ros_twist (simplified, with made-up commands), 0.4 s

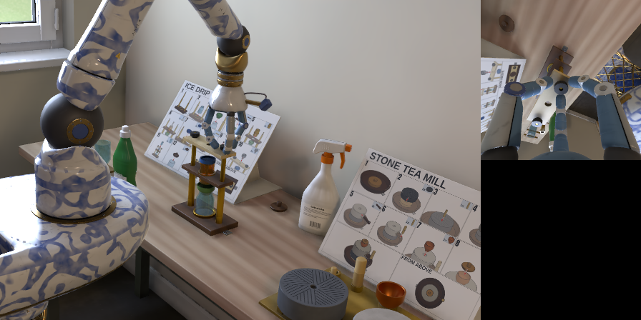R 471 34 921, 0 -1 -100, -100 2 0, 30, tips 0 -23 147, 20 11 147, -20 11 147. Base. Camera -457 -982 1441, 64 67 -37, 74 -67 8

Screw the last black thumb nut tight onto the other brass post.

twist: {linear: {x: 0.000, y: 0.000, z: -0.001}, angular: {x: 0.00, y: 0.00, z: -0.90}}
gripper: {position: 0.005}
thumb: {thumb_x: 0.000, thumb_y: 0.016, thumb_z: 0.000}
index: {index_x: -0.014, index_y: -0.008, index_z: 0.000}
middle: {middle_x: 0.014, middle_y: -0.008, middle_z: 0.000}
cmd_vel: {linear: {x: 0.000, y: 0.000}, angular: {z: 0.000}}
